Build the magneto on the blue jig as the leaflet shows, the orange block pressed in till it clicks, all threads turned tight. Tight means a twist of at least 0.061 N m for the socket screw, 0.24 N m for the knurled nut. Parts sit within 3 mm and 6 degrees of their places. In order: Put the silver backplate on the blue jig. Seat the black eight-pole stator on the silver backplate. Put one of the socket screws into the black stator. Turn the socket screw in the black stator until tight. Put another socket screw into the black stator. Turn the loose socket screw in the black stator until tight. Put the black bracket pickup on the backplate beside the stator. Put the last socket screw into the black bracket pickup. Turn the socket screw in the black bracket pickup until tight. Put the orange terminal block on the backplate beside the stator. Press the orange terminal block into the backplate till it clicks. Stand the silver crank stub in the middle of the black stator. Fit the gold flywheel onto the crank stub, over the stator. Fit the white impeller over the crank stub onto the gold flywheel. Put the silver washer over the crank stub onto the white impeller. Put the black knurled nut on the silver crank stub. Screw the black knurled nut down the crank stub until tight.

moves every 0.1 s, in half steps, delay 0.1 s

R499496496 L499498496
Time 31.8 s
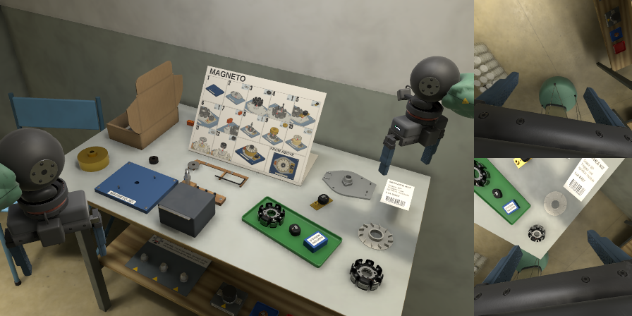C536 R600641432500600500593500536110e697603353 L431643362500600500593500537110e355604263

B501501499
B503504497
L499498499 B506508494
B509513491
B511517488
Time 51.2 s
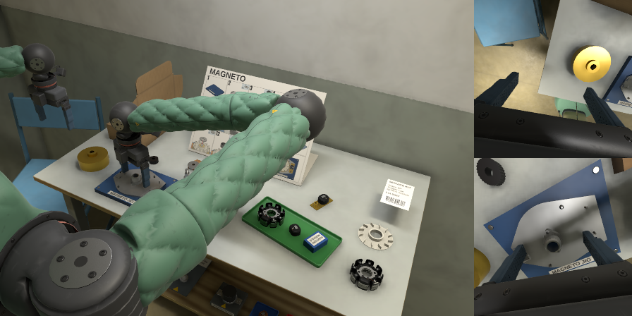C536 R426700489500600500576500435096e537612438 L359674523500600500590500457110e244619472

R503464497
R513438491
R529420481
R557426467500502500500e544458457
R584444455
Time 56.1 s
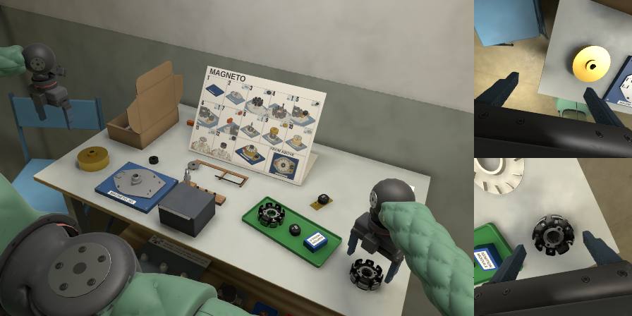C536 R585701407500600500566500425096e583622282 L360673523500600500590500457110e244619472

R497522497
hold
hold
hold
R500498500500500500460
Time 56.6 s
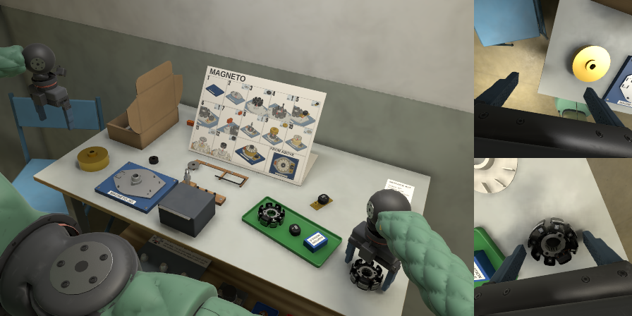C536 R585705406500600500566500425096e583622283 L360673523500600500590500457110e244619472

R500498500500500500460
R499496499500500500460
R499496499500500500460
R497496500500500500490
R497496500500500500490
R499492499500500500490
R499484499
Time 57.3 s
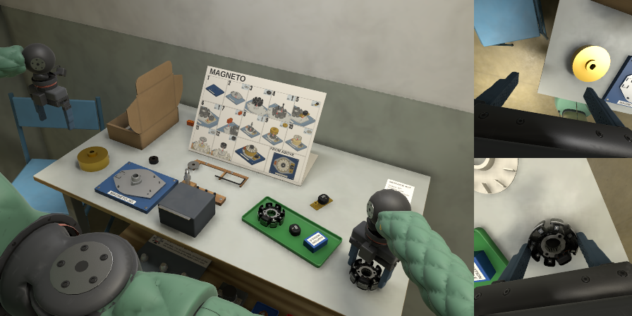C536 R585705407499600500566500425077e583622283 L360673523500600500590500457110e244619472

R499468499
R497448500
R496436498
R497436500
R499450499
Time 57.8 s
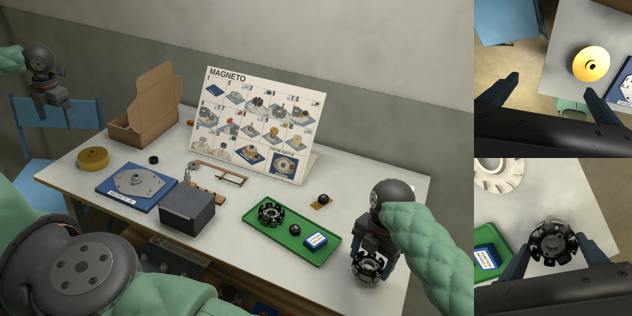C536 R585694407500600500566500425077e582621281 L360673523500600500590500457110e244619471

R499466499
R499480499
hold
hold
hold
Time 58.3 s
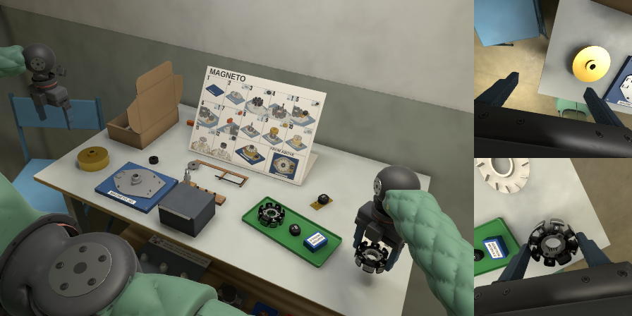C536 R585688406499600500566500425077e582621280 L360673523500600500590500457110e244619472

R496480501
R488464505501498499500
R462450518501492499500
R434448531499486499500
R409458546499482499500
R396472555500478500500
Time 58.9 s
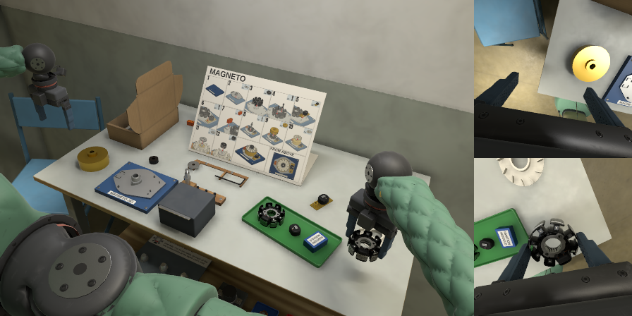C536 R573678413501600500573500431077e584619287 L360673523500600500590500457110e244619471

R390486558499478501500e523468587
R386492556499476501500e524458600
R381492557501476501500
R384496557501476501500
R386496559500476500500
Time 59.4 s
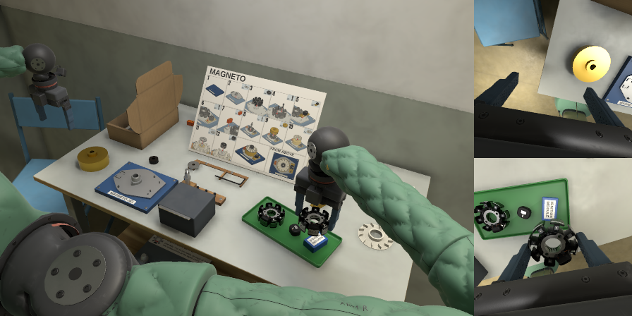C536 R546677427500600500584500446077e590612311 L360673523500600500590500457110e244619472

R384496557500476500500e509470631
R387496557501476501500e501472632
R387496557501476501500e496476634
R387496557501476501500e488478638
R384496557500476500500e480482646
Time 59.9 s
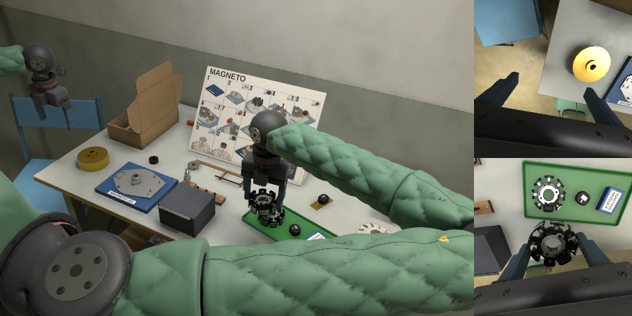C536 R515677443500600500594500467077e589604346 L360674523500600500590500457110e244619471

R387496557500478500500e471484646
R386498559501476501500e461488647
R387496557501476501500e456486638
R387494557501476501500e446490639
R390494558500476500500e440494633
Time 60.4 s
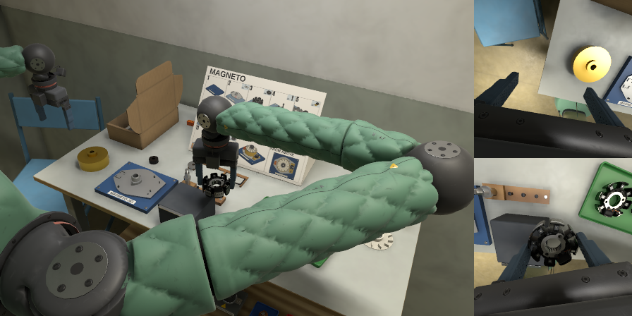C536 R481677461500600500600500491077e579600383 L359674523500600500590500457110e244619471

R389496556500476500500e435500630
R389496556501476501500e427502624
R389494556501478501500e423500617
R390498555501478501500e417506611
R393500555501476501500e416510604
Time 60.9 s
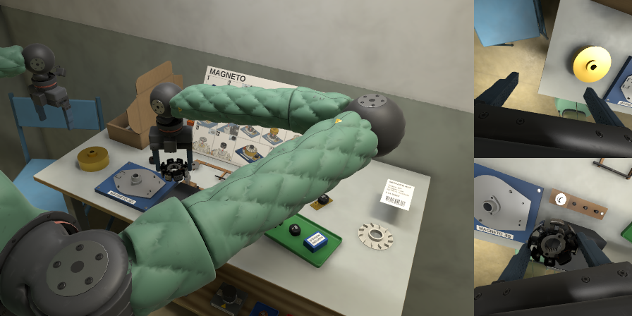C536 R454677475500600499599500510077e559598415 L359674523500600500590500457110e244619471

R403508551501478501500e415516594
R415516546503482500500e426522579
R430528537503486500500e435528565
R444540527500488500500e444534554
R465546515500492500500e463538537
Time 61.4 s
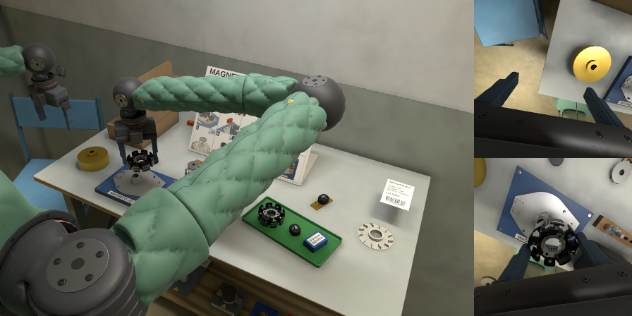C536 R429684488500600500596500529077e540603435 L359674523500600500590500457110e244619472

R481542509e478534523
R494530503501498501500e490528512
R499520499e490518509
R501506499e494508505
Re494510505
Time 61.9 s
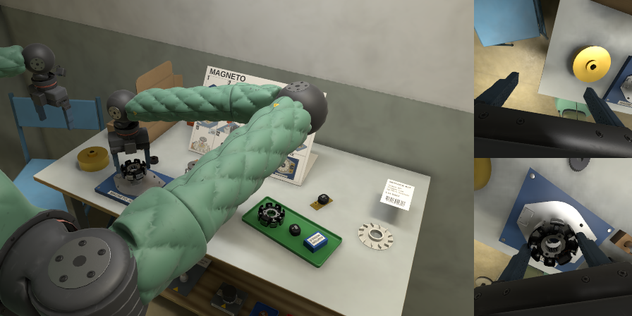C536 R426693489500600500595500531077e537608437 L360674523500600500590500457110e244619471

hold
hold
hold
hold
R504496496
hold
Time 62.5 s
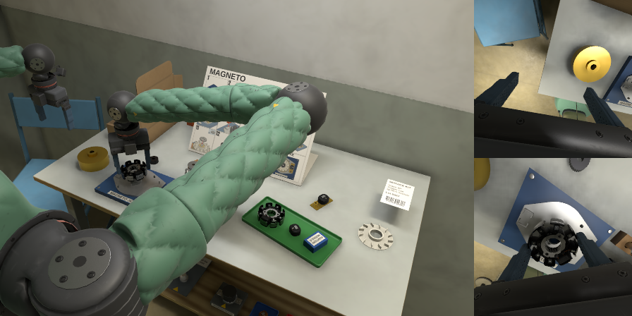C536 R426693490500600500595500531077e538608437 L359674523500600500590500457110e244619471

R503496494
hold
hold
hold
R500504497
R500514497
